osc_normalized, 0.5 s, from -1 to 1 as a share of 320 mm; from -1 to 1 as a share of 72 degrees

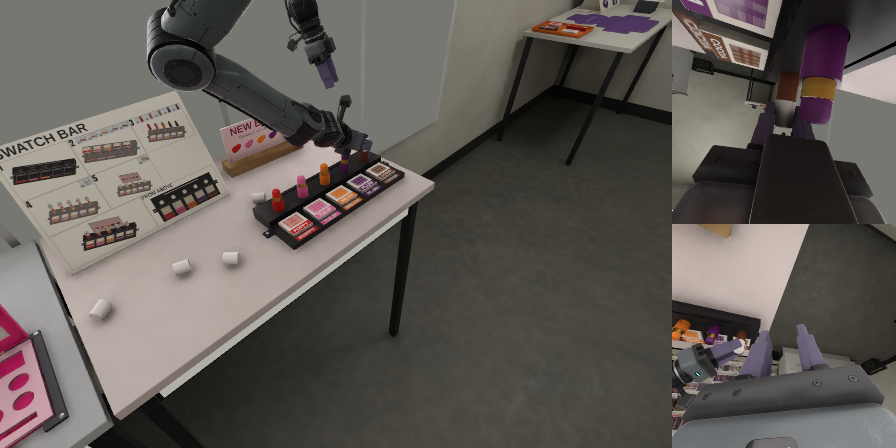R 480 -115 204, -29 -18 -94, 51 -86 0, 36. L 279 -50 90, 15 -81 -57, 98 18 -1, 27. Base. Camera -346 612 598, 56 -49 -67, -68 -73 -4

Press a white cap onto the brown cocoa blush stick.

[0.000, 0.000, 0.000, 0.000, 0.000, 0.000, 0.23, 0.000, -0.002, -0.023, 0.000, 0.000, 0.000, 1.00, 0.000, 0.000, 0.000]
